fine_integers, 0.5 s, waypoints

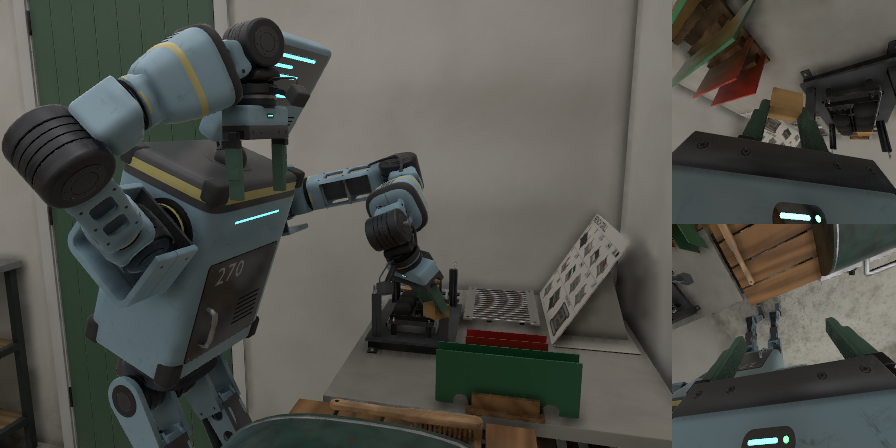R 325 -266 442, 0 0 -100, 0 -100 0, 110. L 505 107 162, 33 47 -82, -82 57 -1, 40. Base. Camera 772 -968 532, -41 90 -18, 91 41 -2
32519,-26625,44227,-31411,10,-64,11000,50502,10749,16222,-11969,22811,3679,3951,0,0,0

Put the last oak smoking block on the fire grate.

32520,-26638,44162,-31409,8,-50,11000,48904,13874,17550,-18668,18783,5826,3677,-1,-4,-1
